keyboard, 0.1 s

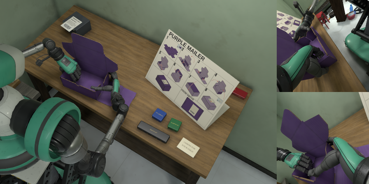R -194 1233 875, -85 11 51, 51 -5 86, 96, tips 31 -20 118, 20 114 120, 4 115 121, -12 115 117, -27 108 99. L -362 1277 914, -5 100 4, -85 -7 52, 37, tips 15 -21 124, 21 -74 125, 4 -72 125, -12 -70 121, -27 -73 109. Base. Camera 2103, 0 84 54, 100 0 0

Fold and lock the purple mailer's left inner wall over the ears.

L> s1 z9 index 0 1 0
